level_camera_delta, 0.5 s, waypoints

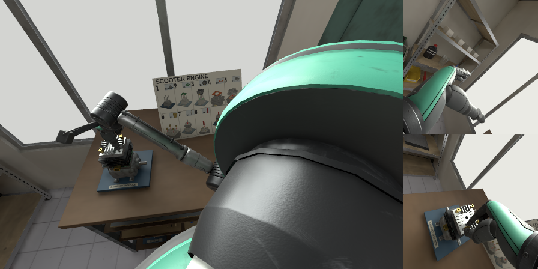R -290 437 353, 1 100 -2, -72 2 69, 0, tips 15 34 124, 16 54 126, 6 45 63, -10 42 56, -22 42 51. L -552 124 -160, -6 9 99, 99 14 5, 96, tips 15 12 123, 21 -106 124, 4 -106 125, -13 -107 122, -28 -104 102. Base. Head -54 48. Camera 643, 0 74 67, 100 0 0

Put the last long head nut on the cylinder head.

R501510499500500500499t502512496i502489496m500500500r500500500l501500500 L500500500500500500500 B499500500
